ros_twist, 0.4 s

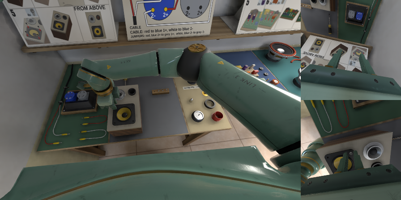R 385 142 137, 0 -1 -100, 100 3 0, 18. L 578 422 473, 23 -11 -97, 3 99 -11, 53. Base. Head -5 59. Camera 126 -5 596, 51 -4 -86, -9 -100 0

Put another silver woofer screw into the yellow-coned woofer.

right_twist: {linear: {x: 0.077, y: -0.127, z: 0.051}, angular: {x: 0.00, y: 0.00, z: 0.00}}
right_gripper: {position: 0.018}
left_twist: {linear: {x: 0.000, y: 0.000, z: 0.000}, angular: {x: 0.00, y: 0.00, z: 0.00}}
left_gripper: {position: 0.053}
cmd_vel: {linear: {x: 0.000, y: 0.000}, angular: {z: 0.000}}
head: {pan: 0.00, tilt: 0.00}
